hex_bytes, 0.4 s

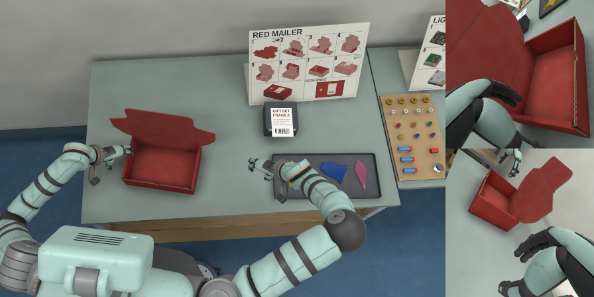R 126 1242 393, -7 100 5, -80 -8 59, 40, tips 13 13 104, 18 65 105, 3 66 105. L -336 1278 448, 0 100 0, -79 0 -62, 71, tips 12 3 104, 18 -81 105, 4 -81 105. Base. Camera 1395, 1 93 36, 100 -1 0

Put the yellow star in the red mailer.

8027FB7FF80080080081D8008008008008008008008008008058017FD8008008001DC80080080080080080080080080089544683B
